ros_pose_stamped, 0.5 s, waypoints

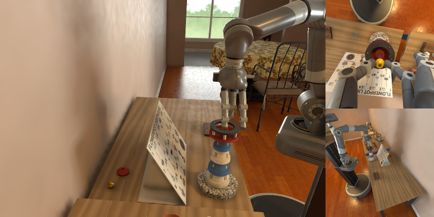R 325 380 358, 0 1 -100, -57 82 1, 19, tips 0 -22 176, 30 100 175, 0 20 178, -30 94 176. Base. Camera 72 1185 759, 50 -75 -43, -83 -56 1
pose: {position: {x: 0.3249, y: 0.3801, z: 0.3575}, orientation: {x: -0.301, y: 0.954, z: 0.004, w: 0.002}}
gripper: {position: 0.0192}
thumb: {thumb_x: 0.0000, thumb_y: -0.0223, thumb_z: 0.1756}
index: {index_x: 0.0303, index_y: 0.0996, index_z: 0.1747}
middle: {middle_x: 0.0000, middle_y: 0.0202, middle_z: 0.1779}
ring: {ring_x: -0.0303, ring_y: 0.0941, ring_z: 0.1763}
base: {forward: 0.0000, left: 0.0000, turn_left: 0.000}

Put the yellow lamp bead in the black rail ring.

pose: {position: {x: 0.3244, y: 0.3796, z: 0.3312}, orientation: {x: -0.301, y: 0.954, z: 0.004, w: 0.002}}
gripper: {position: 0.0042}
thumb: {thumb_x: 0.0000, thumb_y: -0.0137, thumb_z: 0.1728}
index: {index_x: 0.0303, index_y: 0.1004, index_z: 0.1744}
middle: {middle_x: 0.0000, middle_y: 0.0064, middle_z: 0.1730}
ring: {ring_x: -0.0303, ring_y: 0.0940, ring_z: 0.1764}
